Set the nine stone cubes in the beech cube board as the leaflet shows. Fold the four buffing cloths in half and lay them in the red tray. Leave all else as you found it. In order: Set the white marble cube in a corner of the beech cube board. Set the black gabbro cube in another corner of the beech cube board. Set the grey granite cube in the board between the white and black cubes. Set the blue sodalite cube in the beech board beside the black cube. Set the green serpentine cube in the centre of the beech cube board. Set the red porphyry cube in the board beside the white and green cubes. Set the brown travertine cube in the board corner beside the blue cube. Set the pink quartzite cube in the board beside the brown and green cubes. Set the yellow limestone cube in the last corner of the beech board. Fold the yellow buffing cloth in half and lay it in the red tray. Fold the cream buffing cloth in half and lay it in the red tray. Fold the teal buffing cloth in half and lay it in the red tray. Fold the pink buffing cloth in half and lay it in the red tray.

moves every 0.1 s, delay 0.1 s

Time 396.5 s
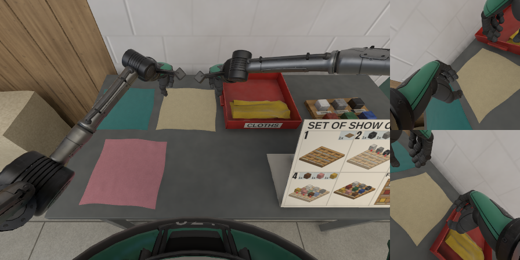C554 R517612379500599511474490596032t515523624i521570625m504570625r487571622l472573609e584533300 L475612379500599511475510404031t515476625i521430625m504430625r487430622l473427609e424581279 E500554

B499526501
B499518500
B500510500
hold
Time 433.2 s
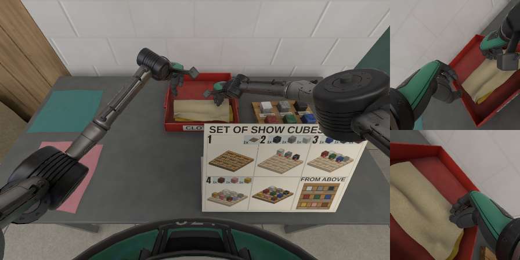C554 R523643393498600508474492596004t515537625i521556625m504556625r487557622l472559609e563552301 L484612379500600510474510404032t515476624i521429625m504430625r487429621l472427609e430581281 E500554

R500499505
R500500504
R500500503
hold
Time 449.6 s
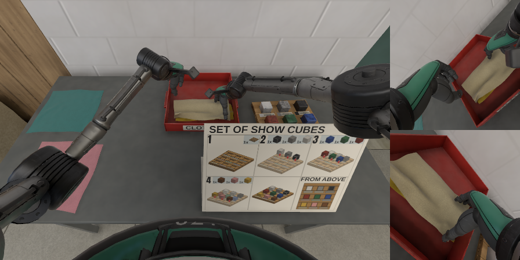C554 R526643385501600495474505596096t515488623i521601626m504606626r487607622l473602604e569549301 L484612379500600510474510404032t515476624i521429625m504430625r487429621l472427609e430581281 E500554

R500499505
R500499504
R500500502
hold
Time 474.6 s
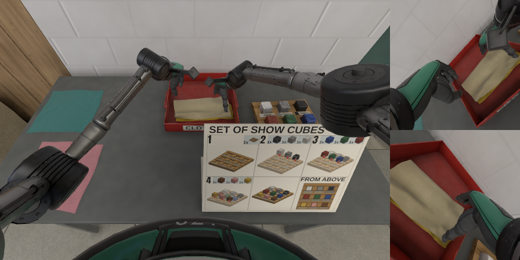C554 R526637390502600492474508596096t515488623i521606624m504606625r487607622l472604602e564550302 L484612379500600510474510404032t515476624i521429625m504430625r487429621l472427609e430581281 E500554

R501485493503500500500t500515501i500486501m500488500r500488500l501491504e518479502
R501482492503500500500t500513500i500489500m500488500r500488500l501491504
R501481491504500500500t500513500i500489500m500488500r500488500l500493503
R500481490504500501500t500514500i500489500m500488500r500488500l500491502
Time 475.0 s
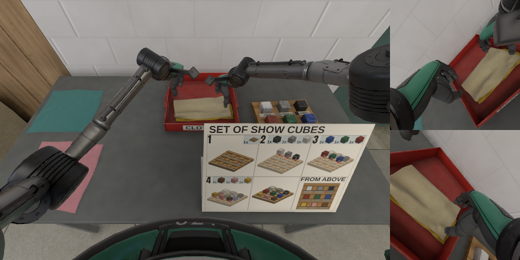C554 R526631388502600497474503597072t515505624i521590626m504593625r488593622l473595607e572541303 L484612379500600510474510404032t515476624i521429625m504430625r487429621l472427609e430581281 E500554

R500481490504500501500t500506500i500489500m500488500r500488500l500487501
R500481491504500500500t500504500i500495500m500490500r500494500l500488500
R500481491503500500500t500502500i500496500m500495500r500495500l500496500
R500481491503500501500m500497500r500497500l500498500
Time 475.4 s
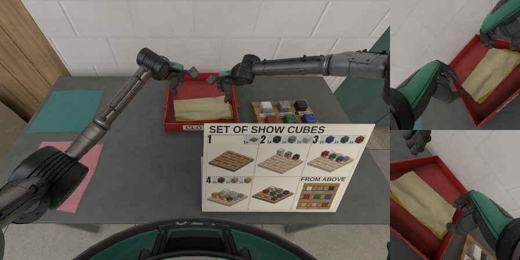C554 R526621383501600504474496596046t515516624i521577626m504577625r488579622l473579609e580535301 L484612379500600510474510404032t515476624i521429625m504430625r487429621l472427609e430581281 E500554

R500481491504500501500t500505499i500495499r500497500
R500482490504501500500t500501500i500499500e512488495
R500485492503500500500i500501500e509490496
R500490495
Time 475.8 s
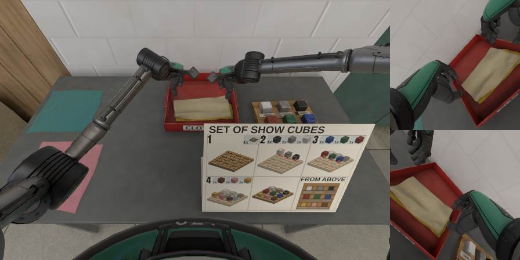C554 R526614380500600510475491596040t515519624i521573625m504576625r488576622l473578609e587530299 L484612379500600510474510404032t515476624i521429625m504430625r487429621l472427609e430581281 E500554

R500496498500500500500
hold
hold
hold
B500504500
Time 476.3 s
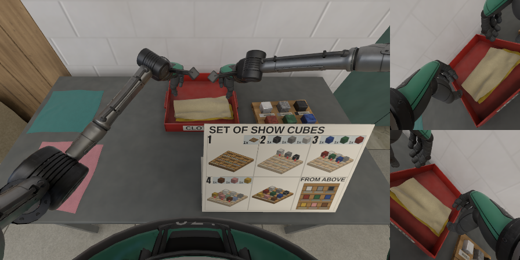C554 R526612379500599511475490596042t515518624i521576625m504576625r488576622l473578609e589529298 L484612379500600510474510404032t515476624i521429625m504430625r487429621l472427609e430581281 E500554

B500510500
B500518500
B499525500
B499533499
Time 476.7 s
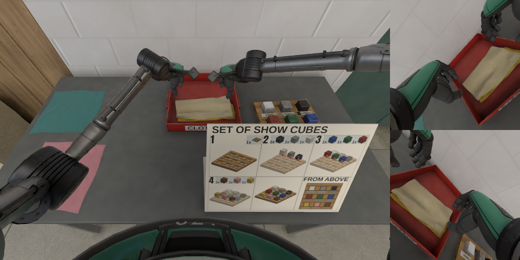C554 R525612379500599511475490596042t515518624i521576625m504576625r488576622l473578609e587529298 L483612379500599510474510404032t515476624i521429625m504430625r487429621l472427609e429581281 E500554

B499539499
R498499499 B499544499
B499548500
B499552500
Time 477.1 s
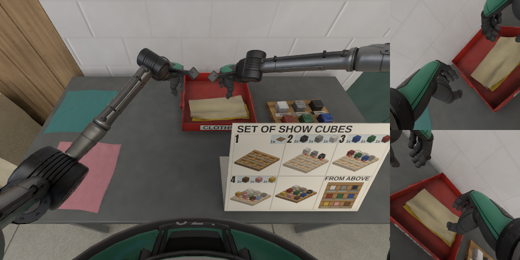C554 R526612379500599511475490596042t515518624i521576625m504576625r488576622l473578609e588529298 L484612379500599510474510404032t515476624i521429625m504430625r487429621l472427609e430581281 E500554

B499556499
B499558499
B499560499
B499560499
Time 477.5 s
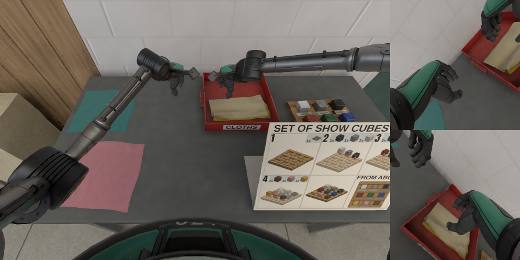C554 R526612379500599511475490596042t515518624i521576625m504576625r488576622l473578609e585529298 L484612379500600510474510404032t515476624i521429625m504430625r487429621l472427609e426581281 E500554

B499559499
B499558500
B499556499
B499552499
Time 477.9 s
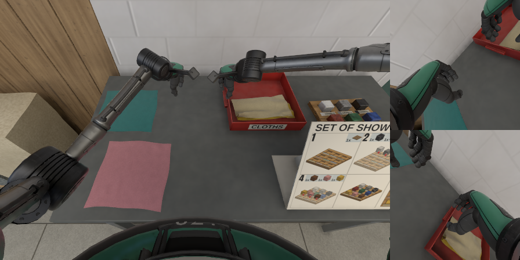C554 R526612379501599511475490596042t515518624i521576625m504576625r488576622l473578609e586529298 L484612379500600510474510404032t515476624i521429625m504430625r487429621l472427609e427581281 E500554

B499548499
B499543500
B499537500
B499531500
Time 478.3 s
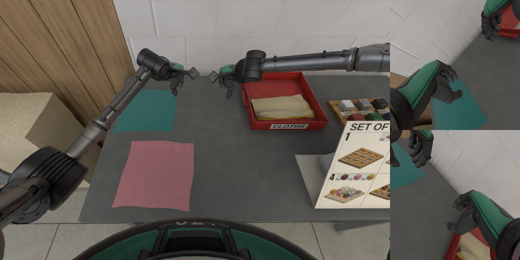C554 R526612379501599511475490596042t515518624i521576625m504576625r488576622l473578609e589529298 L484612379500599510474510404032t515476624i521429625m504430625r487429621l472427609e431581281 E500554

B500525499
B500517499
B500509500
hold
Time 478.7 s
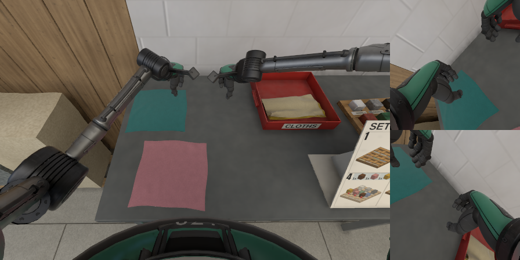C554 R526612379501599511475490596042t515518624i521576625m504576625r488576622l473578609e589529298 L484612379501599510474510404032t515476624i521429625m504430625r487429621l472427609e431581281 E500554

hold
hold
hold
hold
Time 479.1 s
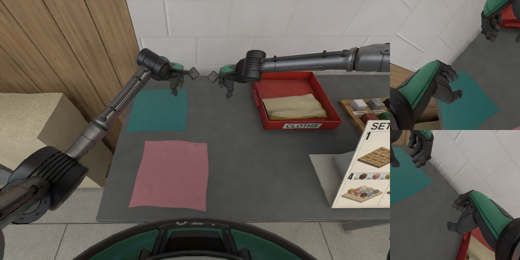C554 R526612379500599511475490596042t515518624i521576625m504576625r488576622l473578609e588529298 L484612379500600510474510404032t515476624i521429625m504430625r487429621l472427609e430581281 E500554

R491503498 L491503498t500502500i500499500m500499500r500499500l500499500
R484507495 L484507495t500505500i500495500m500495500r500495500l500495500
R477511493499500500500 L477511492499500500500t500505500
R471512492 L472513491
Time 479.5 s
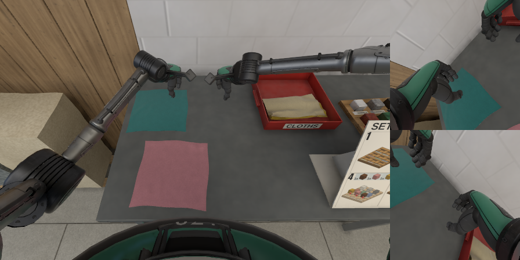C554 R524613378500599510475490596042t515518624i521576625m504576625r488576622l473578609e587530299 L482613378500600510474510404033t515477624i521429625m504429625r487428621l472427609e428582280 E500554

R469514491 L469514491
R469514492499499501500e479509507 L468514491499500499500
R470514492e478508507 L470515491
R470514491 L470514491499500500500
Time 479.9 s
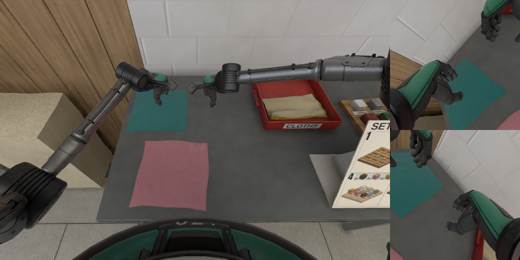C554 R512619375500600509475492596042t515518624i521576625m504576625r488576622l473578609e579535302 L469619375500600509474509404041t515481624i521425625m504425625r487424621l472422609e419583273 E500554

R470515491 L470515490
R469513492499500500500 L470513491499499500500
R470513491 L470514491
R470514491499499501500e475510502 L470514491499500500500
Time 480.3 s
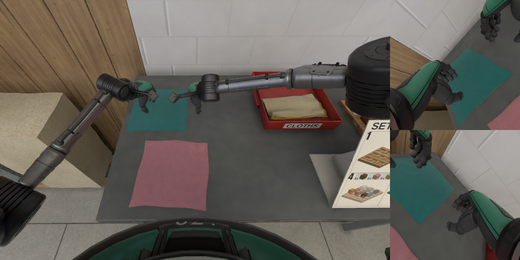C554 R496626370500600507474493596042t515518624i521576625m504576625r488576622l473578609e568540304 L454626370501600507475507404042t515481624i521425625m504425625r487424621l472422609e411584267 E500554

R470514492 L470514491499500500500
R471513492 L471514491499500500500
R477510493500500500500 L477511493499500500500
R485507495 L485507495
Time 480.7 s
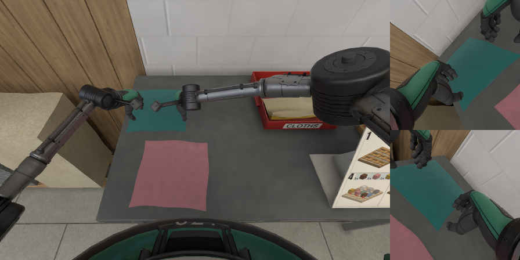C554 R485632367499600506473494596042t515518624i521576625m504576625r488576622l473578609e557545304 L443631367501600506475506403042t515481624i521425625m504425625r487424621l472422609e404583261 E500554

R493504498 L492503497
R498501499
hold
hold
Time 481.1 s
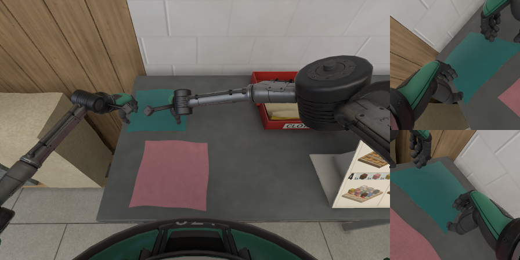C554 R479634365499600505473495596042t515518624i521576625m504576625r488576622l473578609e554548304 L437634365501600505475506403042t515481624i521425625m504425625r487424621l472422609e402582259 E500554

hold
hold
R500503501 L500504501
R500507502499500500500 L500508502500500499500
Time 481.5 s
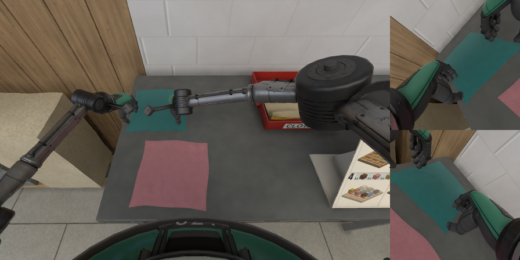C554 R479634365499600506473494596042t515518624i521576625m504576625r488576622l473578609e554548304 L437634365501600505475506403042t515481624i521425625m504425625r487424621l472422609e402582259 E500554

R499511503 L500512503
R499513503 L501513503
R499514502 L501515502501500500500
R500513501e492506497 L500515501
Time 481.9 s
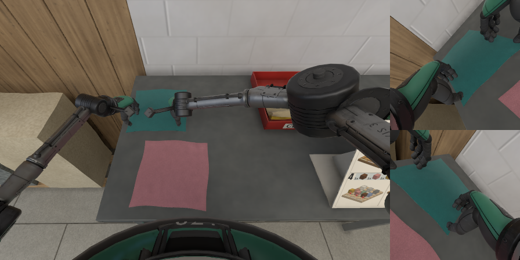C554 R479639366499600504473495596042t515518624i521576625m504576625r488576622l473578609e551551302 L437639366502600505475506403042t515481624i521425625m504425625r487424621l472422609e404583260 E500554

R500513500 L500515500
R500512500500500500500 L500514500
R500511500 L500512500
R500507500 L500508500
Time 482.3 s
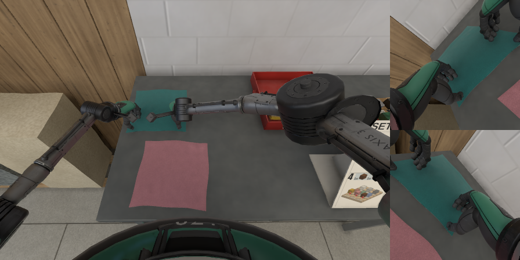C554 R479646367499600504474496596042t515518624i521576625m504576625r488576622l473578609e548554301 L437647367502600506475506403042t515481624i521425625m504425625r487424621l472422609e407584261 E500554

R500503500 L500503500
hold
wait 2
Rt500505500i500494500m500494500r500494500l500494500 L500502500t500494500i500505500m500506500r500505500l500506500
Rt500511500i500489500m500489500r500489500l500488500 L500503500t500488500i500511500m500511500r500511500l500512500
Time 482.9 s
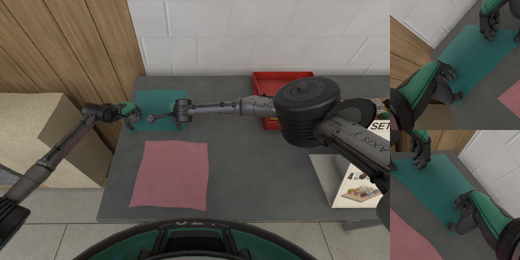C554 R479646367499600504473496596042t515518624i521576625m504576625r488576622l473578609e547555301 L437647367502600506475507403042t515482624i521424625m504425625r487424621l472422609e407585261 E500554

Rt500512500i500488500m500488500r500488500l500488500 Lt500487500i500511500m500512500r500512500l500513500
R500503501500500500500t501503500i500497500m500498500r500494500l500494500 Lt500498500i500506501m500501500r500506500l500505500
Rt501508498i500497499m500498499r500494500l500494500 Lt501492498i500502499m500502499r500506500l500504500
Rt501502500i500497500m500497500r500498500l500498500 Lt500497499i500502500m500503500r500502500
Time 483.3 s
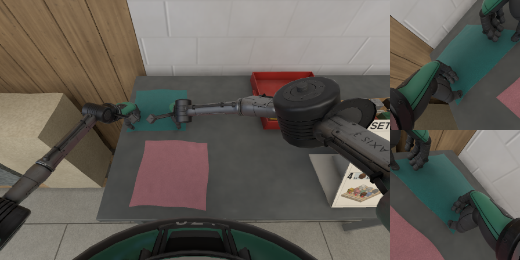C554 R479646367499600504473496596026t514524625i521564626m504565626r488564622l472566609e547555301 L437647367502600506475506403026t515477625i521435626m504436625r487436622l472435609e407585262 E500554

Rt501505499i500498500m500498500r500496500l500496500 Li500502500m500501500r500505500l500504500
Rt502509498i500497499m500499499r500497500 Lt501492499i500504500m501500500
Rt502514497i500495498m500497499r500496500l500496500 Lt501487497i500506498m500501499r500503500l501503500
Lm500502499
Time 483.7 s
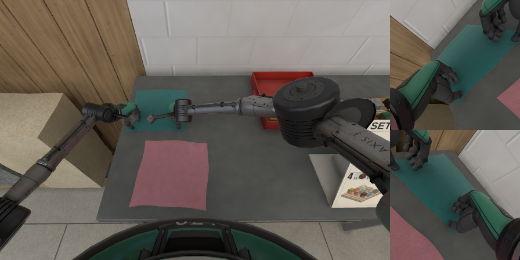C554 R479646367499600504473496596025t514523625i521562625m504563625r488561622l472562609e547555301 L437648367502600506475506403025t515477625i521437626m504436625r487440622l472438609e407585261 E500554

Ri500497500m500498500 Lt501489498i500504499m500502499r500501500
Rt500497502i500503502m500500501r500503500l500503500 Lt500504502i500496502m500500501r500498500l500498500
Rt499499502i500502502m500500501 Lt500502501i500497501r500501500l500501500
Rt500499501i500501500r500498500l500498500 Lt500503502i500498501m500500501r500498500l500497500
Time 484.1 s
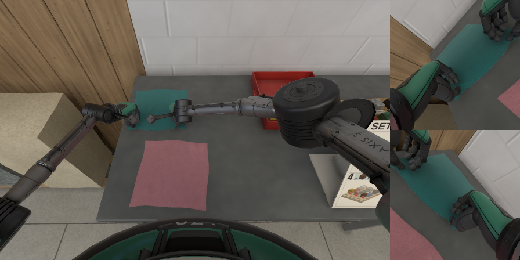C554 R479647367499600504473496596011t515534623i521559625m504561625r488558622l472560609e547555301 L437648367502600506475506403012t515467623i521442624m504438624r487441622l473440609e407585261 E500554

Rt500505499i500496499m500497499r500494500l500495500 Lt500502501r500501500l500501500
Rt501508498i500494499m500496499l500494500 Lt500497499i500503499m500501499r500503500l500502500
Rt500499501i500501501m500501500r500504500l500504500 Lt500501501i501500500m500501500r501500500l500499500
Rm500502501 Lt500497500i500502500m500502500r500503500l500502500
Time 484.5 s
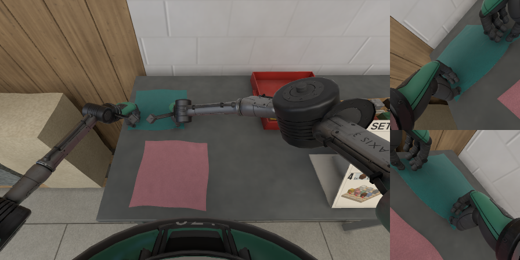C554 R478647367499600504473496596008t515535623i521557625m504558625r488555622l472557609e547555301 L437648367502600506475507403012t515467624i521441625m504438625r487442622l473440609e407585261 E500554

Lt501493498i500503499m500502499r500502500l500502500
Rt499496501i500502500 Lt500501500i500499500m500501500r500498500l500498500
Rt499496501 Lt500501501r500495500
Rt499495501 Lt500504502m500499501r500497500l500497500
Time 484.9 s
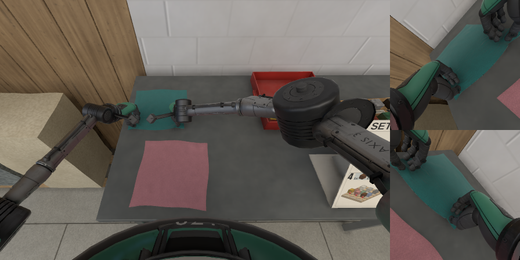C554 R479647367499600504473496596009t516536624i521559626m504560626r487561622l472563609e547555301 L437648367502600506475506403007t515464623i521443624m504440625r487444622l472441609e407585261 E500554

Lt500498500i500502500m500501500r500504500l500504500
Lt500502501i500499501m500501500r500499500l500499500
Rt499499501i500497500m500497500r500497500l501497500 Lt500499500i500501500m500502500r500502500l500502500
Rt499503501i500495500m500494500r500494500l501495500 Lt500497500i500504500m500505500r500505500l500505500
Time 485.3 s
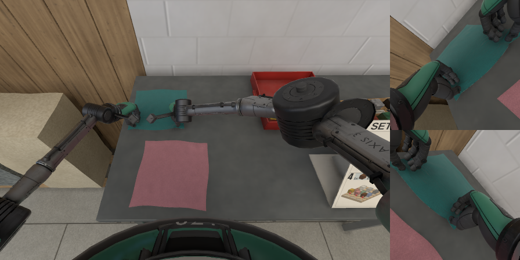C554 R479647367499600504473496596010t516535624i521560625m504560626r487561622l472563609e547555301 L437648367502600506475507403009t515465624i521441625m504440625r487442622l472440609e407585261 E500554

Ri500495500l500495500 Lt500496500i500505500m500505500r500505500l500505500
Rt500505500i500494500m500494500r500494500l500495500 Li500505500m500505500r500506500l500506500
R501503501t500506500i500494500m500494500r500494500l500495500 Lt500496500i500505500m500505500r500506500l500506500
Rt500507499i500494499m500494499r500494500l500495500 Lt500495500i500506500m500505500r500506500
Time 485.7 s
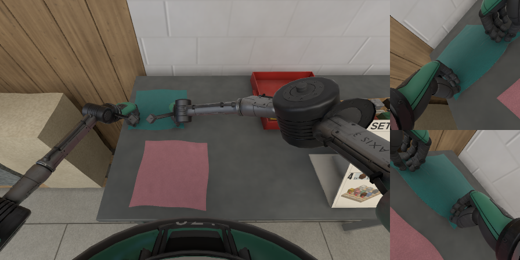C554 R478646367499600504473496596002t515537625i521555626m504554626r487555622l472557609e547555301 L437648367502600506475507403003t515463624i521445626m504445625r487447622l472445609e407585261 E500554

Rt500503499i500493498m500494499r500494499l500494500 Lt500494499i500506499m500506499l501504500
Rt500509498i500496499m500497499l500495500 Lt500493499m500507499
Rt501513496i500496499m501497498 Lt500492499i500504499
Rt501514496 L499503500t500495498i499502499m501502498
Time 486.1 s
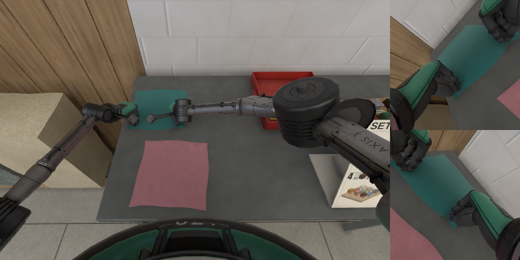C554 R478646367499600504473496596000t515537626i521549625m504550626r487547621l472550610e546555301 L437648367502600507475507403000t515461625i521450625m503449626r487452622l472450610e407585261 E500554

Rt501514496i499496499m501496498 Lt500490497i499505498m501503498
Rm500496498 Lt501488496i499507498m501504498
hold
hold
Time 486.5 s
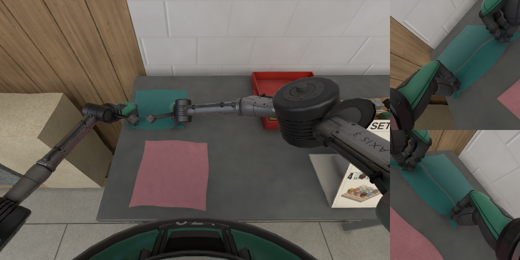C554 R478646367499600504473496596000t515540625i521549625m504551626r487547621l472549609e546555301 L437648367502600507475507403000t515460625i521451625m504451626r487453622l473451609e407585261 E500554

Ri500495498
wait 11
R501502502
R501501502 L500501501
R501500502 L500500501
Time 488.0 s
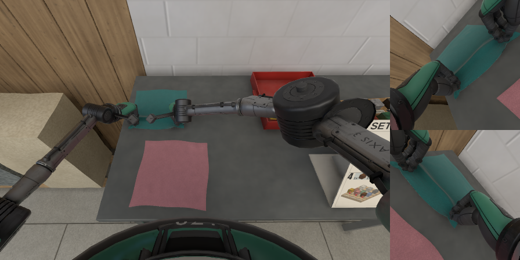C554 R478646367499600504473496596000t515541625i521549625m504551626r487547621l472549609e547555301 L437648367502600506475507403000t515458625i522450626m504452625r487453622l473451609e407585261 E500554

R501499501 L499498501
R501498500t501511496 L499497500
R501497500 L500496500
R501495500 L501495500
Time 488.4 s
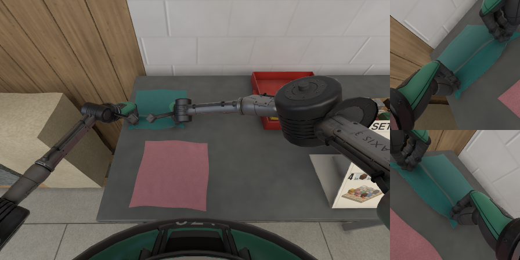C554 R479646367499600504473496596000t515542625i521549625m504551626r487547621l472549609e547555301 L437647367502600506475506403000t515458625i522450626m504452625r487453622l473451609e407584260 E500554

R500494500 L500494500
R499493500 L500493500
R500493500 L500493500
R500495500 L500495500t500496499i499501500m500498500r500497500l500496500
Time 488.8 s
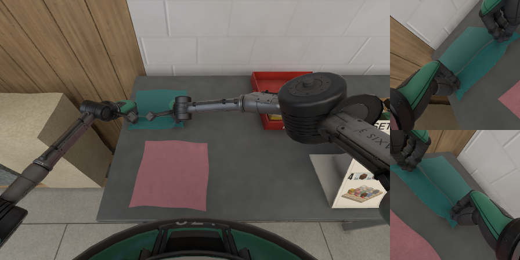C554 R479643367499600504473496596000t514542625i522550625m504550626r487547621l472549609e548554301 L437644367502600506475507403000t515458625i522450626m504452625r487453622l473451609e406584260 E500554

hold
Lt500497499r500497500l500497500
hold
hold
Lt501496499
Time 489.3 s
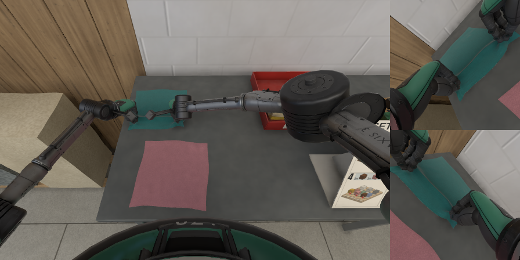C554 R479642367499600504473496596000t514542625i522550625m504550626r487547621l472549609e549553302 L437644367502600506475507403000t515458625i521448626m504450625r487449622l473447609e406584260 E500554

Li500503499
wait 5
Lt500497499i500502499
hold
hold
Lt500496498i500503499
hold
hold
Lt500496499m500501499
Lt500495499i499504499
R500499500 L500499500
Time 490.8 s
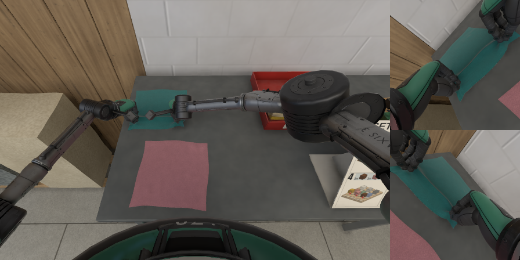C554 R479642367499600504473496596000t514542625i522550625m504550626r487547621l472549609e549553302 L437644367502600506475507403000t515458624i522448626m504450625r487449622l473447609e406584260 E500554

R500497500 L500497500
R501494500 L499494500t500497499i500503499
R501492500 L499492499
R500491500 L500491499
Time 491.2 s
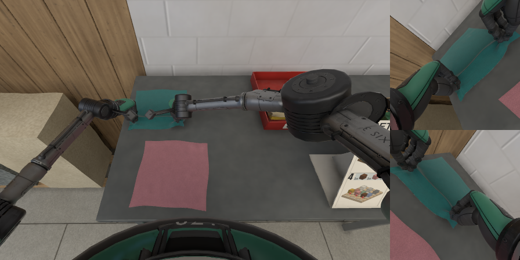C554 R479641367499600504473496596000t514542625i522550625m504550626r487547621l472549609e550552302 L437642367502600506475507403000t515458625i521448626m504450625r487449622l473447609e405584260 E500554

R499492500e501493503 L501492500
R500494500e501494502 L501494500
Re501497501
hold
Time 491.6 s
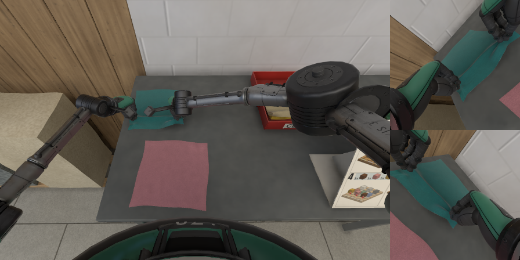C554 R479638367499600504473496596000t514542625i522550625m504550626r487547621l472549609e551550303 L437639367502600506475507403000t515458625i522448626m504450625r487449622l473447609e404583260 E500554

hold
hold
hold
hold
hold
hold
hold
hold
hold
hold
hold
hold
hold
hold
Lt501496499i499503499
hold
hold
Lt500496499
Li500503499
Lt500497499
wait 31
Lt500496499
hold
hold
hold
Lt500497499
hold
hold
hold
hold
hold
hold
hold
hold
hold
hold
hold
hold
hold
hold
hold
hold
hold
hold
hold
hold
Lt501496499i499503499
hold
hold
Lt500497499i500503499
L500500501t500498499i500501499m500499500r500499500l500499500
L500500502t500507500i500493500m500491501r500491501l499492501
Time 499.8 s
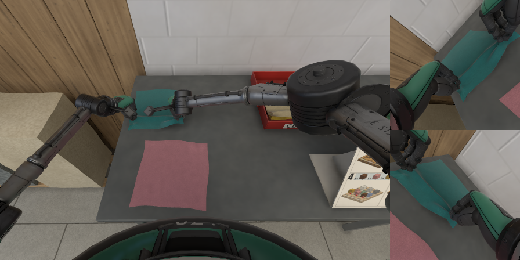C554 R479638367499600504473496596000t514542625i522550625m504550626r487547621l472549609e551549303 L437639367502600506475506403000t515458625i521448626m504450625r487449622l473447609e404583260 E500554

L501500503t500519500i500484501m500485501r500480501l499482501
L501501504t500523500i500479500m500482500r500477500l500479500
L501501505499500500500i500483499m500486499r500485499
L501501505m500488500r500493499l501492499
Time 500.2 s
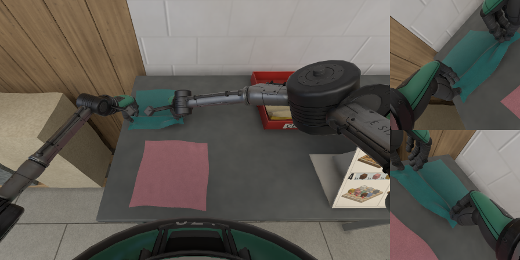C554 R479638367499600504473496596000t514542625i522550625m504550626r487547621l472549609e551549303 L437639368502600506475506403016t515469625i521437627m504439626r487435623l471434611e405583261 E500554

L501502504
L500503503
L500502502m500499500
L500502501499500500500
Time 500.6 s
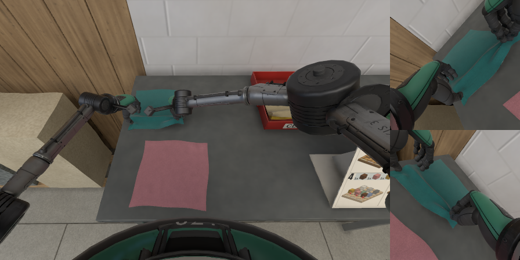C554 R479638367499600504473496596000t514542625i522550625m504550626r487547621l472549609e551549303 L437640370502600505475505403042t515482624i521424625m504425625r487424622l473423610e407583263 E500554

L500503501
L500504500
L501504499
L500505499
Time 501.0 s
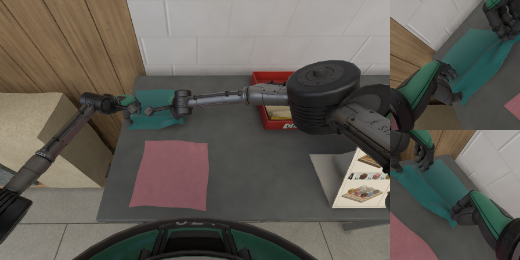C554 R479638367499600504473496596000t514542625i522550625m504550626r487547621l472549609e551549303 L437642370502600504475505403042t515482624i521424625m504425625r487424622l473423610e407583264 E500554

L500505500
L500504500
L500504500
L500504500
